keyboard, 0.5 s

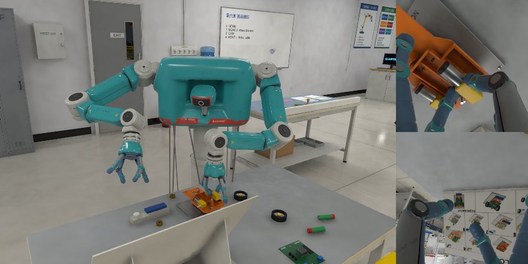R -221 449 891, 3 78 -62, 88 -32 -36, 32, tips 0 -23 123, 96 0 109, 0 23 123, -92 0 112. L 73 558 1014, 0 100 0, 85 0 52, 12, tips 0 13 122, 76 0 121, 0 -12 122, -75 0 122. Base. Camera 1498, 1 30 95, 100 -2 0

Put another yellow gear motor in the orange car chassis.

L> d4 f3 w4 i1 q1 j1 x12
